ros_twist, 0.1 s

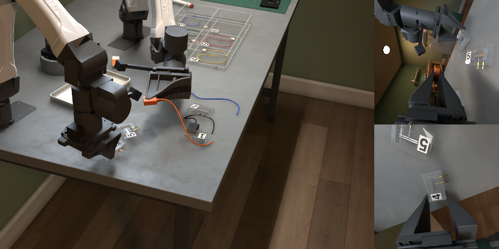R 362 -289 24, -1 3 -100, 99 -11 -1, 39. L 387 -145 94, 39 -92 -6, 0 6 -100, 12. Camera 948 -1091 746, -36 75 -55, 88 47 5

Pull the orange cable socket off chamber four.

right_twist: {linear: {x: 0.001, y: -0.001, z: -0.028}, angular: {x: 0.00, y: 0.00, z: 0.00}}
right_gripper: {position: 0.060}
left_twist: {linear: {x: -0.038, y: 0.049, z: 0.003}, angular: {x: -0.19, y: 0.03, z: 0.59}}
left_gripper: {position: 0.001}
